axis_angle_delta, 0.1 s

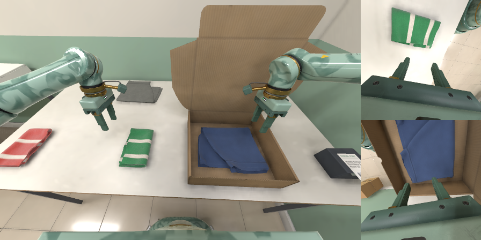R 450 -306 204, -19 0 -98, 98 -2 -19, 56. L 460 280 205, -20 1 -98, -98 3 20, 56. Base. Head 0 49. Camera 154 0 565, 66 0 -75, 0 -100 0

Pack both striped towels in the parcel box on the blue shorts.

right position: 0.0 0.0 0.0
left position: 0.0 0.0 0.0
base: 0.2 5.6 -0.1
